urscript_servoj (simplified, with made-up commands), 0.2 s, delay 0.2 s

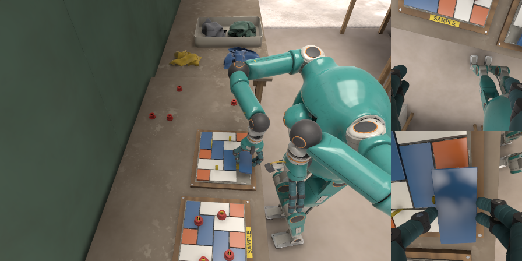R joints 99 20 -77 99 82 -89 -68, 368 81 79, 12 -4 -99, -97 22 -12, 50, tips 0 -34 145, 12 33 146, -12 33 146. L joints 83 101 -43 121 -62 105 -43, 322 346 284, 0 0 -100, 0 -100 0, 126, tips 0 75 145, 12 -74 147, -12 -74 147. Torso joints 475. Base. Camera 600 754 995, -3 -69 -72, -99 9 -5
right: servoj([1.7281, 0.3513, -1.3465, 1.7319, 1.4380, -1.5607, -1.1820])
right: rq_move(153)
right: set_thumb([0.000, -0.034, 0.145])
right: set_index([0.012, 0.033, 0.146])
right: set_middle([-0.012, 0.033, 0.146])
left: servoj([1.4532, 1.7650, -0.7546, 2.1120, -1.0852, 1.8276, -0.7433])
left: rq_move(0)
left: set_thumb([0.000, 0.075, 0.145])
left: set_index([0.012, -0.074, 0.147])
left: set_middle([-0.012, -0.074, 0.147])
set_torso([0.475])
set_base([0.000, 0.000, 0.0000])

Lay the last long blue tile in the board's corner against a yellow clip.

right: servoj([1.7131, 0.2758, -1.3892, 1.6534, 1.3837, -1.5152, -1.2155])
right: rq_move(184)
right: set_thumb([0.000, -0.026, 0.144])
right: set_index([0.012, 0.027, 0.145])
right: set_middle([-0.012, 0.027, 0.145])
left: servoj([1.4527, 1.7684, -0.7538, 2.1124, -1.0833, 1.8256, -0.7455])
set_base([0.000, 0.000, -0.0001])
